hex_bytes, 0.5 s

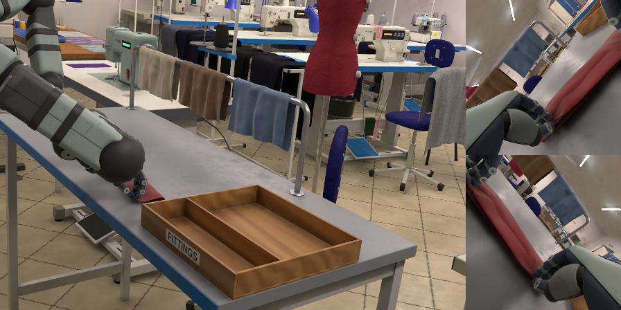R -184 516 1295, 29 94 16, 80 -33 49, 0, tips 13 36 103, 17 47 104, 3 47 104, -11 45 102. L -268 508 1467, 33 93 15, -84 36 -41, 0, tips 13 -37 102, 18 -48 105, 3 -47 104, -10 -45 102. Base. Camera 1354, 3 30 95, 100 -9 0

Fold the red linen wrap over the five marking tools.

80E8167D49587FF800C5A7FC78D81880085281280084080B80084C7FF7FE7E87DA6BB801817CD37F38D783380576B8238007B28167FF78C7FF800800800
